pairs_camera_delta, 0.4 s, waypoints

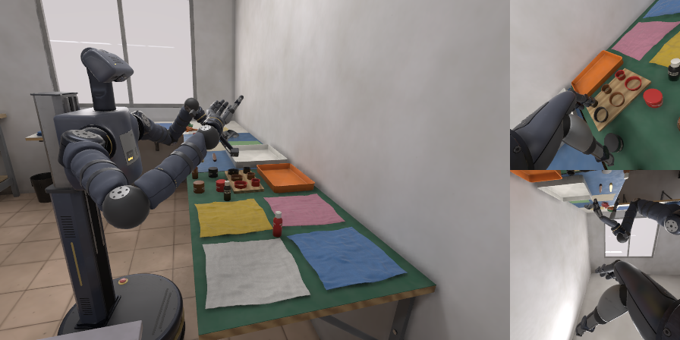R -75 -240 956, 53 -80 29, -45 2 89, 96, tips 15 -12 123, 21 106 124, 4 106 125, -13 107 122, -28 104 102. L -212 -129 1374, -3 95 33, -100 0 -8, 96, tips 15 12 123, 21 -106 124, 4 -106 125, -13 -107 122, -28 -104 102. Base. Camera 522, 3 -95 -33

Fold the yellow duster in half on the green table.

R: position x=+70 y=+28 z=+2 rotation rx=+22.7 ry=-24.1 rz=+53.9 thumb thumb_x=+0 thumb_y=+0 thumb_z=+0 ring ring_x=+0 ring_y=+0 ring_z=+0 | L: position x=+0 y=+0 z=+0
